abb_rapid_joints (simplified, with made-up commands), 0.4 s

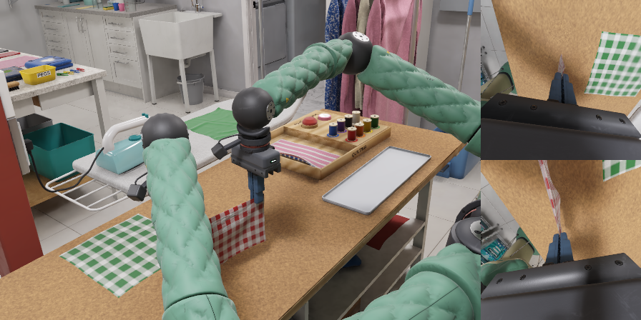R joints 116 -1 -89 96 -65 87 19, 539 311 167, 1 0 -100, 98 -20 1, 2. L joints 97 80 -70 116 103 -114 -63, 583 518 168, 0 0 -100, 98 -21 0, 2. Torso joints 445. Base. Camera -46 1071 706, 58 -70 -42, -79 -61 -5
T_ROB_R: MoveAbsJ [116.3,-0.9,-89.0,96.2,-64.6,87.4,18.7], v10, fine, tool0;
T_ROB_R: g_MoveTo 2.0;
T_ROB_L: MoveAbsJ [97.2,79.6,-69.6,115.6,103.1,-113.8,-63.0], v10, fine, tool0;
T_ROB_L: g_MoveTo 2.1;
Set_torso [444.6];
Set_base [0.0,0.0,0.0];

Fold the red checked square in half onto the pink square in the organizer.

T_ROB_R: MoveAbsJ [117.3,5.1,-89.7,102.0,-63.4,87.0,26.5], v150, fine, tool0;
T_ROB_R: g_MoveTo 4.3;
T_ROB_L: MoveAbsJ [96.2,72.4,-68.7,115.2,103.5,-113.5,-64.5], v200, fine, tool0;
T_ROB_L: g_MoveTo 5.7;
